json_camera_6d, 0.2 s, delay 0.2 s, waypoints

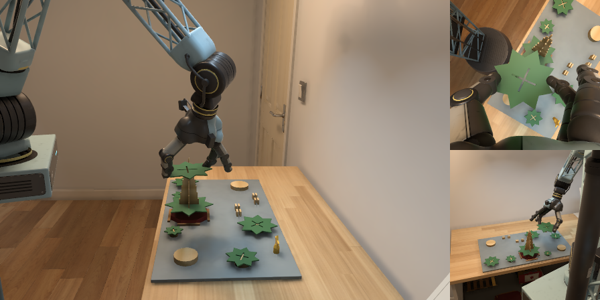R -96 45 947, -26 75 61, 84 -14 53, 92, tips 0 -61 176, 30 106 171, 0 54 178, -30 108 170. Camera 529, 3 -96 -29
{"arm": {"position": [-0.096, 0.045, 0.947], "rotation": [-0.480, -0.643, 0.596, 0.839, -0.137, 0.527], "gripper": 0.092, "thumb": [0.000, -0.061, 0.176], "index": [0.030, 0.106, 0.171], "middle": [0.000, 0.054, 0.178], "ring": [-0.030, 0.108, 0.170]}}

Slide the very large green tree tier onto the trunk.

{"arm": {"position": [-0.100, -0.001, 1.024], "rotation": [-0.473, -0.651, 0.594, 0.843, -0.137, 0.521], "gripper": 0.078, "thumb": [0.000, -0.056, 0.176], "index": [0.030, 0.106, 0.171], "middle": [0.000, 0.048, 0.178], "ring": [-0.030, 0.108, 0.170]}}
